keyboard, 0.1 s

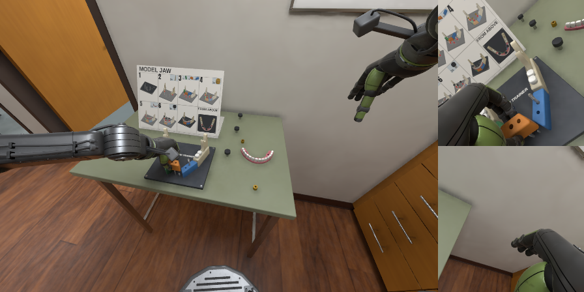R 353 198 353, 1 100 1, 46 -1 89, 96, tips 15 -12 123, 21 106 124, 4 106 125, -13 107 122, -28 104 102. L -165 417 342, 0 100 3, -26 3 -97, 18, tips 15 -30 124, 23 -63 125, 7 -63 126, -10 -43 56, -22 -42 51. Base. Head -3 44. Camera 1354, 0 70 72, 100 0 0

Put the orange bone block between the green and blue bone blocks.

L> f2 x15
